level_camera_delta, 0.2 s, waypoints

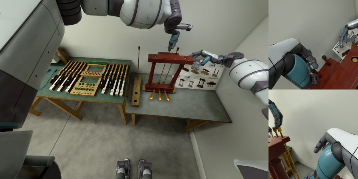R 479 472 630, -79 61 -3, -25 -28 93, 47, tips 22 12 153, 21 104 154, 9 54 93. L 266 346 639, 5 100 6, -51 8 -85, 14, tips 22 -41 153, 34 -76 155, 9 -75 154. Base. Camera 790, 0 81 59, 100 0 0

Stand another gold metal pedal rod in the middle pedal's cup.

R500500500500500500501t500500500i500501500m500500500 L495485500500500500516t500507500i500492500m500491500 B500500500
